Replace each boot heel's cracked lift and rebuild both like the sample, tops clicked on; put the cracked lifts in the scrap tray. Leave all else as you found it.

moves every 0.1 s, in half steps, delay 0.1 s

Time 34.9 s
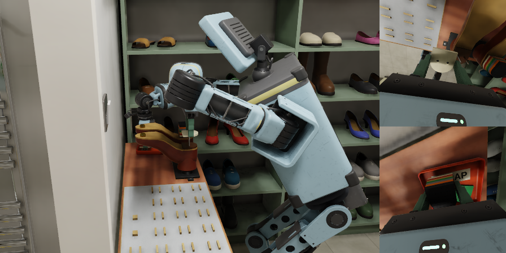C519 R450667679500600500499500600057e521604706 L502622599500600500486500599057e498560523

hold
R502508499500502500500 L500502513
R503518501 L499506526
R501524502500502500500 L499508543
R501524502 L499508556
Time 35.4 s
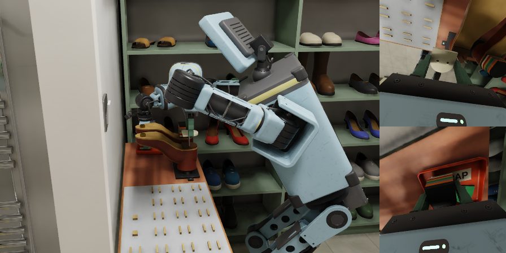C519 R450669679500600500499500600057e521605706 L502623602500600500486500599057e497561526

R500518500 L499510560503502501500
R500512500 L497512556
L499516537
L500518517
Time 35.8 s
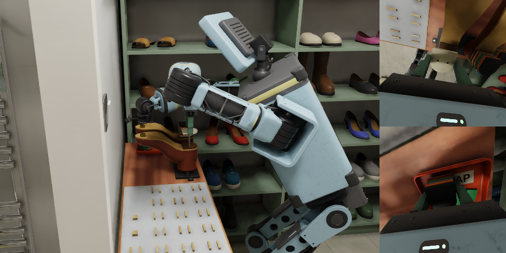C519 R450673679500600500500500600057e521607706 L501625615500600501487499599057e496562538

L500512506
hold
hold
R500504500500500500510
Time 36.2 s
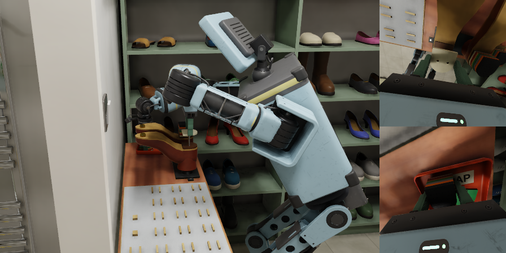C519 R450673679500600500500500600057e521607706 L501628617500600501487499599057e495563540

R500504500500500500504 L497504499
R500502500 L497508499
R500496500 L500510500
R500492500 L500510500
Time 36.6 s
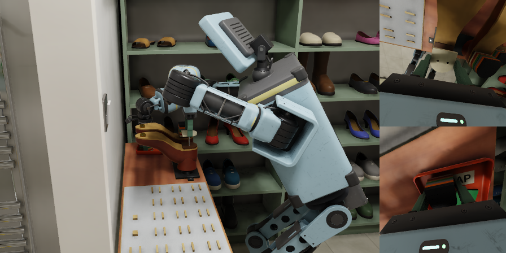C519 R450673679500600500500500600061e521607706 L501629617500600501487499599057e495564540

R500490500 L500512500
R500490500 L500512500
L500510500
L500510500e501498502
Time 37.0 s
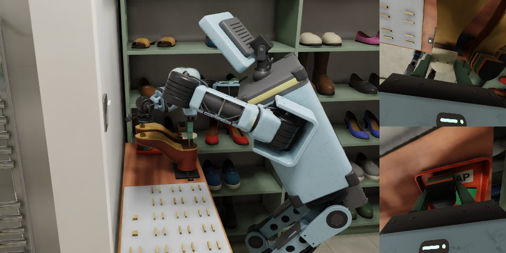C519 R450671679500600500500500600061e521607706 L501631617500600501487499599057e495565540

L500510500
L500510500
L500512500
L500510500
